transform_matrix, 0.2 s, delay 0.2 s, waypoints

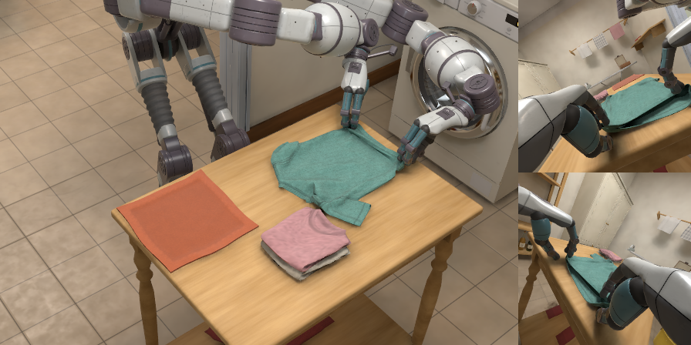R 589 265 828, 30 -18 -94, 66 -67 34, 24, tips 22 36 153, 30 80 154, 6 80 155. L 791 313 833, 3 -50 -86, -21 84 -50, 23, tips 21 -36 153, 30 -80 155, 6 -79 155. Base. Camera 1913 -742 2073, -66 36 -66, 45 89 3
right matrix: 0.689 0.658 0.303 0.589 0.720 -0.669 -0.183 0.265 0.083 0.345 -0.935 0.828; gripper: 0.024; thumb: 0.022 0.036 0.153; index: 0.030 0.080 0.154; middle: 0.006 0.080 0.155
left matrix: -0.977 -0.209 0.030 0.791 -0.195 0.842 -0.504 0.313 0.080 -0.498 -0.863 0.833; gripper: 0.023; thumb: 0.021 -0.036 0.153; index: 0.030 -0.080 0.155; middle: 0.006 -0.079 0.155
base: 0.000 0.000 0.000

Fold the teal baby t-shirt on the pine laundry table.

right matrix: 0.690 0.660 0.298 0.588 0.720 -0.671 -0.180 0.266 0.081 0.338 -0.938 0.826; gripper: 0.022; middle: 0.006 0.080 0.154
left matrix: -0.977 -0.212 0.026 0.792 -0.196 0.844 -0.499 0.312 0.084 -0.492 -0.866 0.833; gripper: 0.022; index: 0.030 -0.079 0.155
